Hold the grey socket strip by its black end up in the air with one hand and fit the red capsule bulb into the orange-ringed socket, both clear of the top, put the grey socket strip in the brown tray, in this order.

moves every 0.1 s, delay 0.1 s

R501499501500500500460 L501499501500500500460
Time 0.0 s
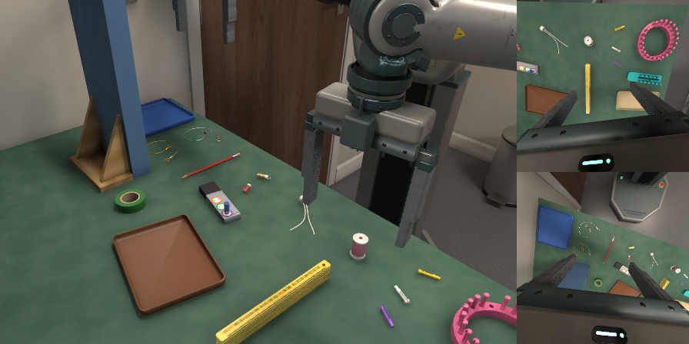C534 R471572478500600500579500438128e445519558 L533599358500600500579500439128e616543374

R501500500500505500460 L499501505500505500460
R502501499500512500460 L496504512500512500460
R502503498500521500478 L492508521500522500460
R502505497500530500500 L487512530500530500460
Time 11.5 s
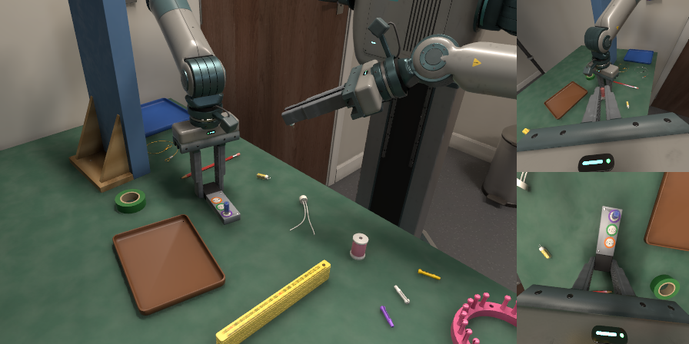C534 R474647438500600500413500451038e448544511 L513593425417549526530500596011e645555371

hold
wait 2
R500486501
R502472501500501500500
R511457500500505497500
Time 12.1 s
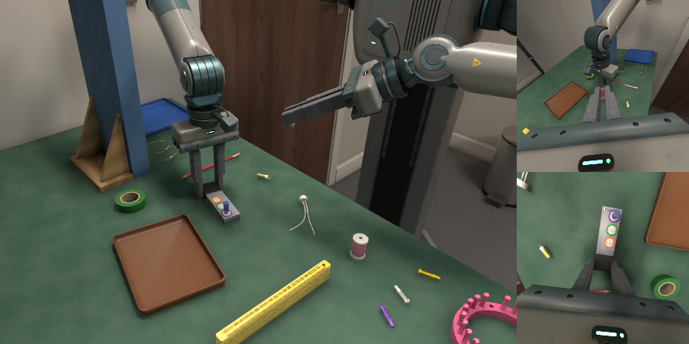C534 R474645438500600500413500451038e448542512 L513593425417549526530500596011e645555371

R524451501500511492500e501476506
R540453501501520486500e501482505
R553458501502528481500
R561462500502532478500
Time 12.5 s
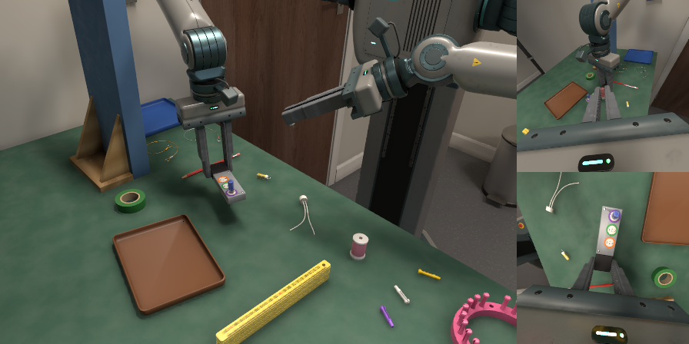C534 R483631438511599500406510467038e448536514 L513593425417549526530500596011e645555371

R563464500503533478500
R560466499502531478500
R556468500502529480500
R549472499502526482500
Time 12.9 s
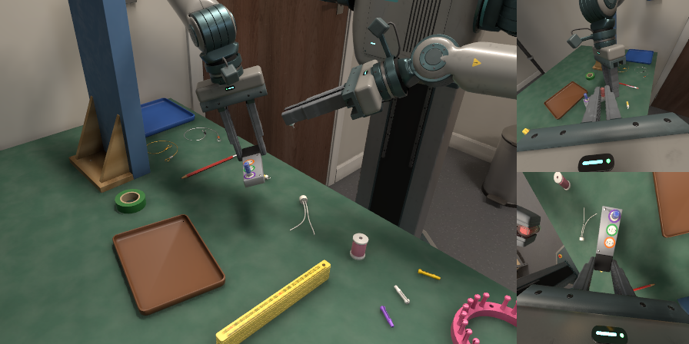C534 R502620438532594495405532500038e447535517 L513593425417549526530500596011e645555371

R543475499501523484500e497499509 L499500501
R537479499501519486500e498498507 L492505503
R531482499501516488500 L484511506
R521488500500511492500 L478516509
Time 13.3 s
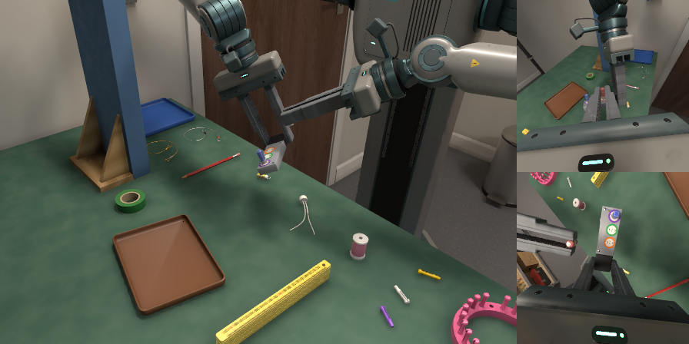C534 R514613437544589487414546521038e447534519 L511594425417549526530500595011e643556371

L476519509
L481518507
R502498501 L489517505
L497514503
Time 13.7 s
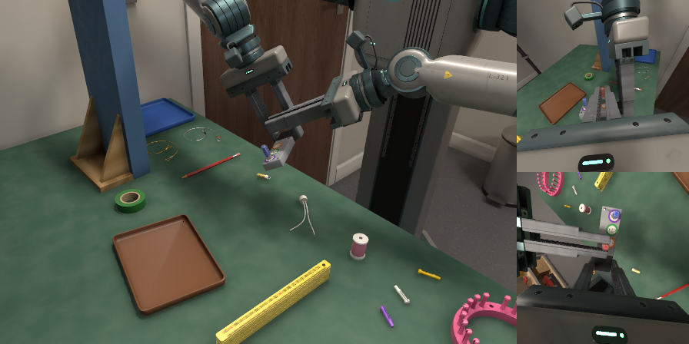C534 R517612437547587485417550526038e446534520 L505600427417549526530500595011e636561371

L502511501
L503507500
hold
hold
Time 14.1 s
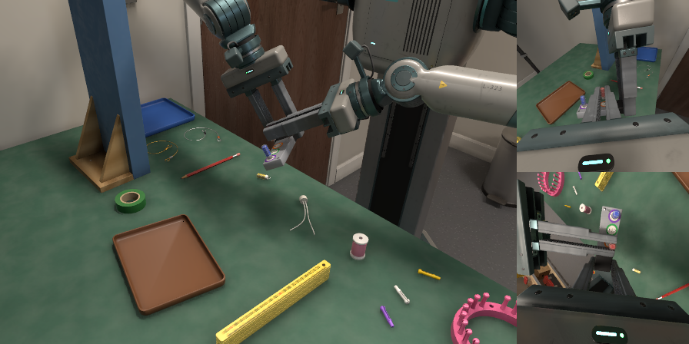C534 R517612437547587485417550526038e446534521 L505603427417549526530500596011e636564371

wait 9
L501499500
hold
hold
hold
L502498501
L503498500
hold
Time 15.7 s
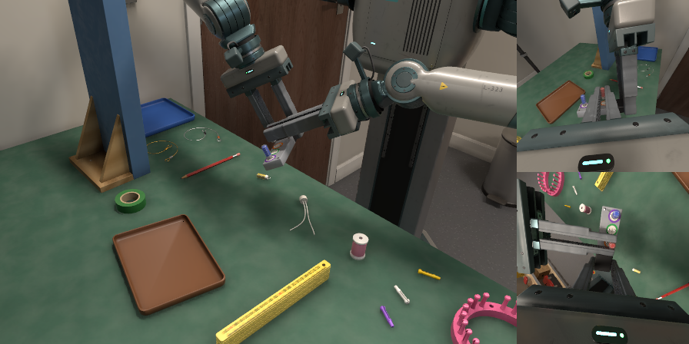C534 R517612437547587485417550526038e446534520 L505603427417549526529500596011e637564371

hold
L501500501
hold
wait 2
L501499501
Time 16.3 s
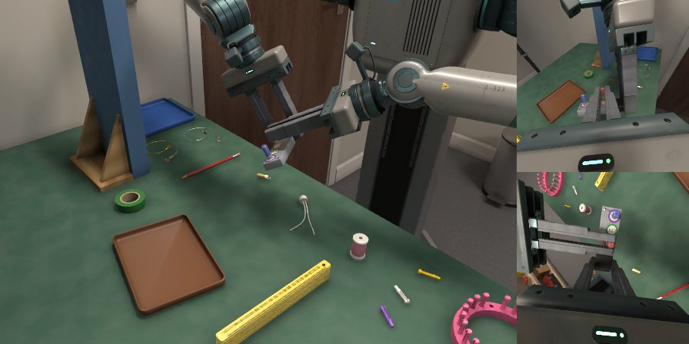C534 R517612437547587485417550526038e446534520 L506603427417549526530500596011e637564371

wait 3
L502500501
L502501501
L502502501
L502502501
L502502501
L503502501
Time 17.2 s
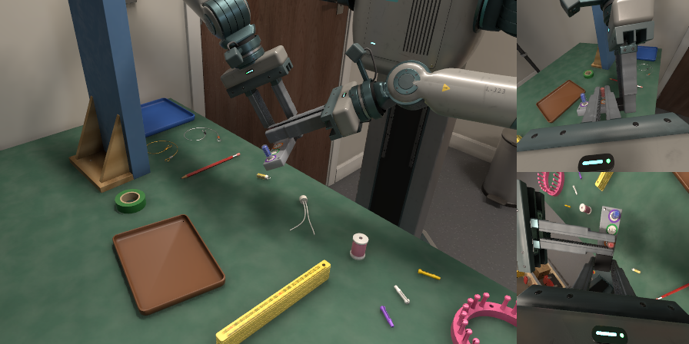C534 R517612437547587485417550526038e446534520 L506604427417549526530500596011e638564371

L503503501
hold
hold
hold
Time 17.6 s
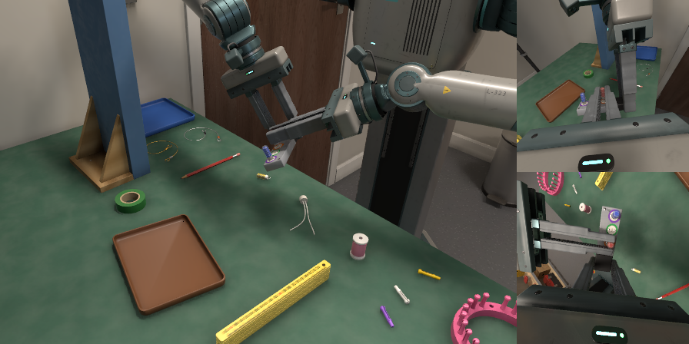C534 R517612437547587485417550526038e446534520 L506605427417549526530500596011e638565371

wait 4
L503502500501502499500
L503504500503502498500
L503505498507498497500
R499497500 L503505497508493496500
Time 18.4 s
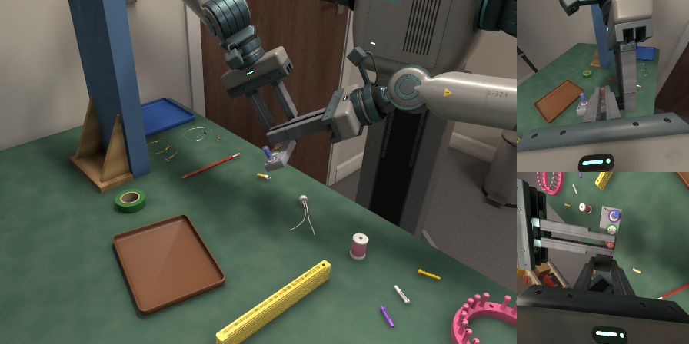C534 R517612437548587486417550526038e446534520 L507605427417549528531497595011e638563371

L503504498501492498500
L503503500493496501500
L503502503487503503500
L503502504488509503500
